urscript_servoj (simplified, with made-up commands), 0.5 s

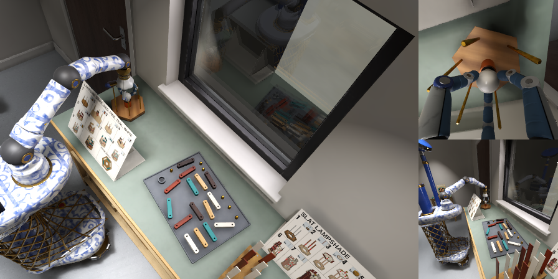R joints -13 55 0 64 0 61 -32, 644 135 113, 1 0 -100, 71 70 1, 38, tips 0 -27 146, 23 13 146, -24 13 146. Torso joints 584. Base. Camera 64 -828 1423, 47 30 -83, 71 -69 15
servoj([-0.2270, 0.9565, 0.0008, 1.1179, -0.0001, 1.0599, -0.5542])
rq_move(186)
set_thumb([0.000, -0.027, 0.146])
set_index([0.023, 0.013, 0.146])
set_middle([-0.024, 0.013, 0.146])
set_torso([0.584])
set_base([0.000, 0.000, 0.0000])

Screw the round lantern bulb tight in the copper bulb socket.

servoj([-0.3531, 0.9704, -0.2403, 1.1168, 0.2300, 1.0732, 0.4571])
rq_move(213)
set_thumb([0.000, -0.015, 0.141])
set_index([0.007, 0.005, 0.139])
set_middle([-0.008, 0.004, 0.139])
set_base([0.000, 0.000, 0.0003])
